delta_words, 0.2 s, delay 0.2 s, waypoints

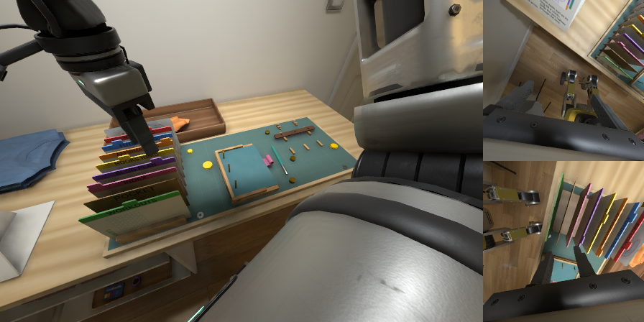R -172 183 213, 0 100 0, -78 0 63, 39. L -357 64 -50, 0 100 0, 75 0 66, 110. Base. Head -41 48. Camera 428, 0 74 68, 100 0 0

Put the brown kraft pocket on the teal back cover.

R left 10 down 40 near 10 cw 24 close 15 L left 1 tipaway 0 B500500500
